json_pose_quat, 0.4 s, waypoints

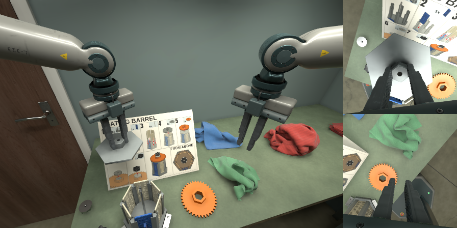R 453 -259 308, 0 0 -100, -78 -63 0, 20. L 507 136 290, 1 1 -100, 63 -78 0, 32. Base. Camera 144 -7 625, 84 -7 -54, -8 -100 0
{"right": {"position": [0.453, -0.259, 0.308], "rotation": [0.001, -0.902, 0.432, 0.001], "gripper": 0.020}, "left": {"position": [0.507, 0.136, 0.290], "rotation": [0.003, -0.942, -0.335, -0.005], "gripper": 0.032}, "base": [0.000, 0.000, 0.000]}

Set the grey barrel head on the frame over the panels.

{"right": {"position": [0.453, -0.260, 0.308]}, "left": {"position": [0.405, 0.070, 0.250], "rotation": [0.001, -0.942, -0.335, 0.000], "gripper": 0.021}}
